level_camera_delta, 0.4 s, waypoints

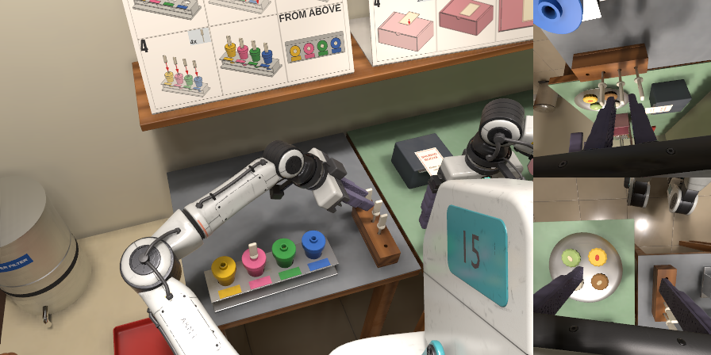R 356 763 543, 0 100 0, -100 0 -9, 128. L 179 791 619, 68 71 17, -26 1 97, 22. Base. Camera 932, -3 75 66, 100 5 0

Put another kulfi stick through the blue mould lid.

R500500500 L506504503501500499500 B500500500
